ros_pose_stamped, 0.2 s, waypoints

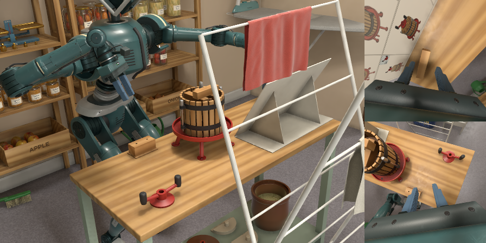R 340 -327 282, 40 11 -91, 26 -97 0, 36. L 591 347 90, -1 -1 -100, -100 0 1, 52. Base. Camera 1204 -1293 768, -51 75 -42, 84 54 -5
right_pose: {position: {x: 0.3403, y: -0.3271, z: 0.2815}, orientation: {x: -0.969, y: -0.126, z: -0.212, w: 0.029}}
right_gripper: {position: 0.0360}
left_pose: {position: {x: 0.5906, y: 0.3471, z: 0.0895}, orientation: {x: 0.708, y: -0.706, z: 0.001, w: 0.004}}
left_gripper: {position: 0.0520}
base: {forward: 0.0000, left: 0.0000, turn_left: 0.000}

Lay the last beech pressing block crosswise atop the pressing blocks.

right_pose: {position: {x: 0.3404, y: -0.3271, z: 0.2815}, orientation: {x: -0.969, y: -0.126, z: -0.212, w: 0.029}}
left_pose: {position: {x: 0.5926, y: 0.3457, z: 0.0695}, orientation: {x: 0.708, y: -0.707, z: 0.000, w: 0.005}}
